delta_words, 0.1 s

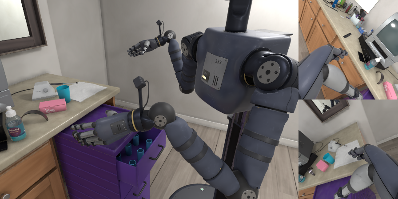R -78 266 1159, -61 43 -66, -70 9 71, 96, tips 15 -12 123, 21 106 124, 4 106 125, -13 107 122, -28 104 102. L -173 327 519, -66 31 68, 70 -8 71, 96, tips 15 12 123, 21 -106 124, 4 -106 125, -13 -107 122, -28 -104 102. Camera 738, 0 44 90, 100 0 0

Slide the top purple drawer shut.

hold
